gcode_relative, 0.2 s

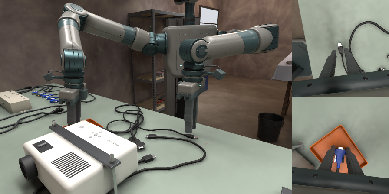R 540 -586 821, -2 -14 -99, -99 12 0, 33. L 630 -161 839, -1 0 -100, 79 -62 -1, 26. Camera 1194 -345 1137, -95 6 -30, 7 100 -4

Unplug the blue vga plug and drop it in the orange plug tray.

T1 G91 G1 X0.0 Y0.0 Z0.0 A0.0 B0.0 C0.0 S0.0
T2 G91 G1 X0.3 Y0.1 Z-12.4
